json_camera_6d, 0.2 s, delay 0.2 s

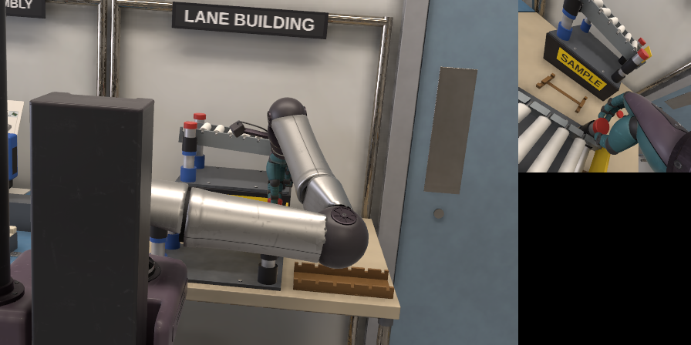R 35 60 1487, -7 97 24, 7 -23 97, 25, tips 15 25 124, 24 65 125, 7 66 125, -10 43 56, -22 42 51. Camera 1408, 7 -97 -23
{"arm": {"position": [0.035, 0.060, 1.487], "rotation": [-0.995, -0.082, 0.051, 0.069, -0.234, 0.970], "gripper": 0.025, "thumb": [0.015, 0.025, 0.124], "index": [0.024, 0.065, 0.125], "middle": [0.007, 0.066, 0.125], "ring": [-0.010, 0.043, 0.056], "little": [-0.022, 0.042, 0.051]}}

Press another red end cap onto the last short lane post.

{"arm": {"position": [0.036, 0.052, 1.485], "rotation": [-0.995, -0.083, 0.051, 0.069, -0.232, 0.970], "gripper": 0.010, "thumb": [0.019, 0.060, 0.110], "index": [0.021, 0.048, 0.119], "middle": [0.006, 0.049, 0.117], "ring": [-0.010, 0.043, 0.056], "little": [-0.021, 0.041, 0.052]}}
